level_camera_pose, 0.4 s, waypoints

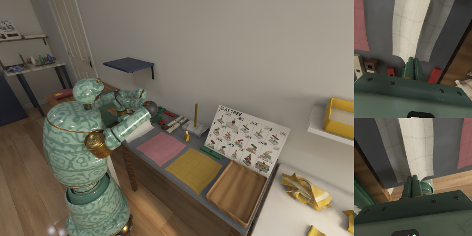R -388 705 958, 0 100 0, 74 0 -67, 2. L -267 706 1088, 0 100 0, -74 0 67, 2. Base. Camera 789, -1 55 84, 100 1 0
R403676489500600500574500433002 L433677522500600500426500567002 B500500500

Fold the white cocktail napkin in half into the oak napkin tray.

R403666489500600500574500433000 L434666522500600500426500567000
